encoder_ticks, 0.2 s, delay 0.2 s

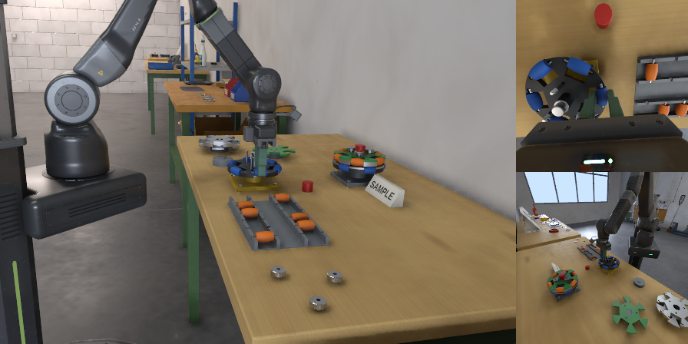R joints 37 42 98 0 40 3, 380 -319 60, 0 0 -100, -63 -77 0, 21. Torso joints 480. Base. Camera -584 -1010 388, 78 57 -27, 59 -80 3
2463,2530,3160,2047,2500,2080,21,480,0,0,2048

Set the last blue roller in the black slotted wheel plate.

2462,2534,3160,2048,2498,2080,36,480,0,0,2048
